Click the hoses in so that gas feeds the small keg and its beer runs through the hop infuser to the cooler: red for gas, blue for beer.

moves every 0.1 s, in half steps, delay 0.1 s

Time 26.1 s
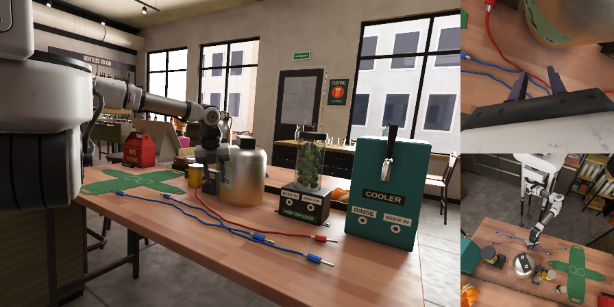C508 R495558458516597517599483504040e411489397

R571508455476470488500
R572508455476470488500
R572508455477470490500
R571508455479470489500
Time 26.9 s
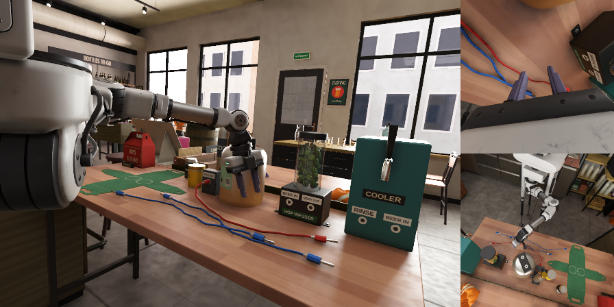C508 R524561439528596495583478551040e425495403

R571506455476470488500
R571506455478470487500
R571506455478470487500
R572506455478470487500e528510506
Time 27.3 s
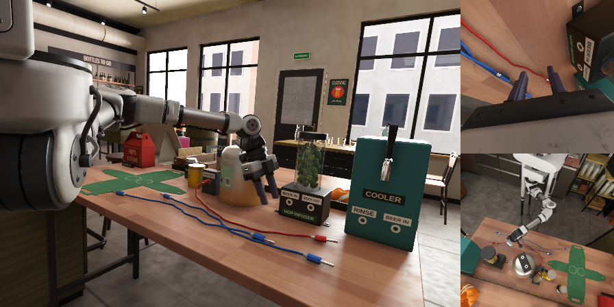C508 R538563430537592487569482571040e431498405

R572508455476470488500
R572508455476470488500
R571508455478470487500
R569506458479470489500
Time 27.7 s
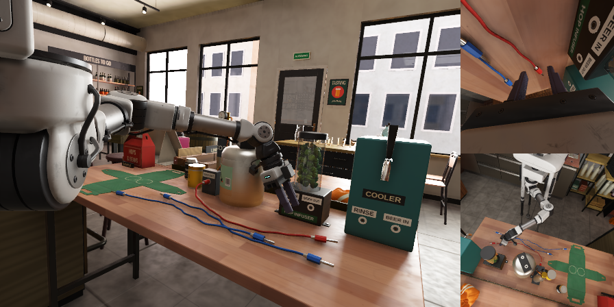C508 R553564421548586482550490586040e437501406

R566504459479472489500
R558504462481474490500
R545504472486480492500
R531502481492486495500
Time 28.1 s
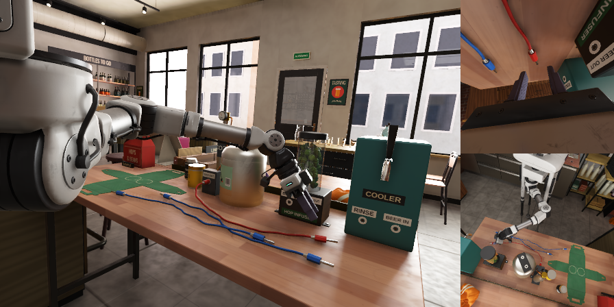C508 R565565413556580481534499594040e443503406

R516502492
R505502496497498499500
R500500500
hold
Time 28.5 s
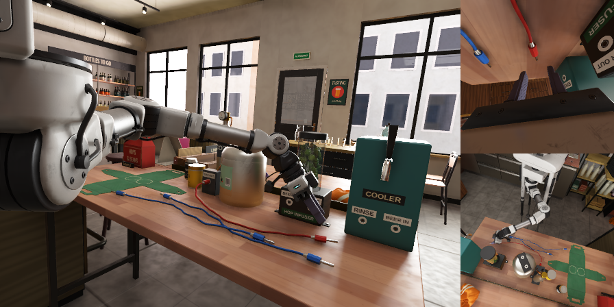C508 R567566412558579481531501595040e444503406

hold
R500510500
R502526499502500499500
R501542497
R501548497501500497500
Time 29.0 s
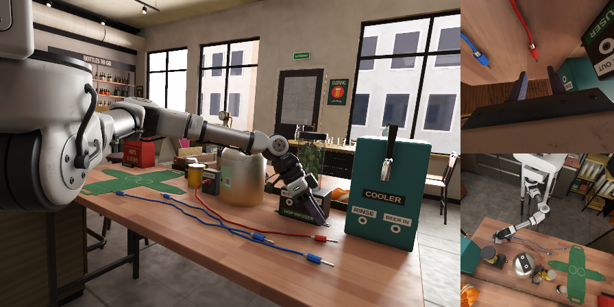C508 R567569412558579481531500595040e444505407

R502548499
R500540500
R500530500
R500522500
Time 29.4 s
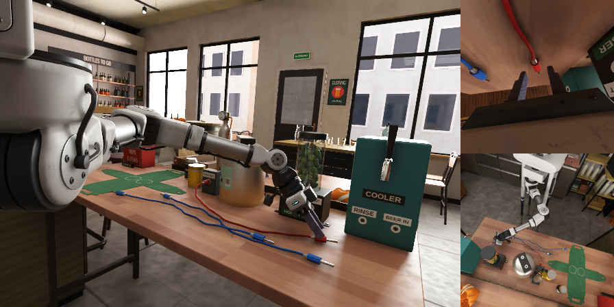C508 R567578411559579481531500595040e444510407

R500514500
hold
hold
R500500500500500500460
